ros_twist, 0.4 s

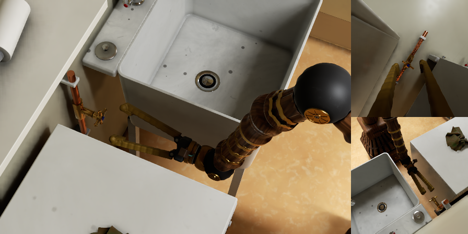R 1126 21 765, 100 0 0, 0 -78 62, 80. Camera 691 727 2328, 17 -45 -88, -92 -40 3

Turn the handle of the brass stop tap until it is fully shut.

twist: {linear: {x: 0.054, y: -0.003, z: -0.014}, angular: {x: -0.01, y: -0.01, z: 0.00}}
gripper: {position: 0.080}
